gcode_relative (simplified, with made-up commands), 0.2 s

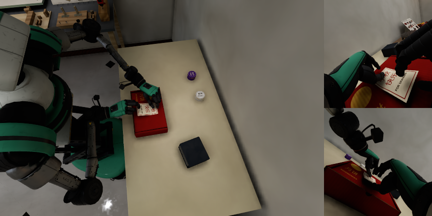R 390 -3 107, 74 3 -67, 67 6 74, 26, tips 15 26 124, 24 67 126, 7 67 125, -10 40 66, -21 39 59. L 497 -2 87, 20 -56 -80, -68 50 -53, 5, tips 20 -32 124, 15 -61 125, 6 -43 74, -10 -40 66, -21 -39 59. Base. Camera 455 -387 854, 9 43 -90, 98 -19 1

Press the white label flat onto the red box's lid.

T1 G91 G1 X0.0 Y0.0 Z0.0 A0.0 B0.0 C0.0 S25.8
T2 G91 G1 X0.0 Y0.0 Z0.0 A0.0 B0.0 C0.0 S24.4
T2 M100 (thumb) -1.6 -1.3 -0.6
M100 (base) 0.3 0.0 0.0
